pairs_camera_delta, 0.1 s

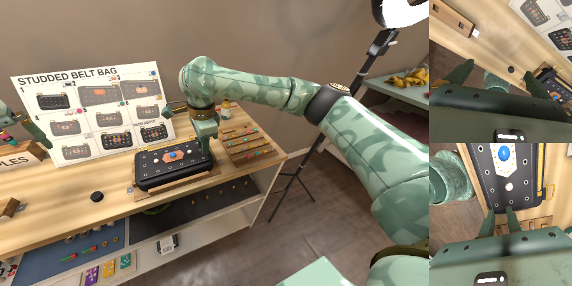R -34 11 477, -1 72 70, -37 -65 66, 25. L -455 29 344, 0 72 69, 74 -47 48, 110. Base. Camera 1281, 0 -72 -70

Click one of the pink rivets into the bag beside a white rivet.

R: position x=+51 y=-6 z=+7 rotation rx=-0.3 ry=+0.3 rz=-0.3 | L: position x=+0 y=+0 z=+0 rotation rx=+0.0 ry=+0.0 rz=+0.0
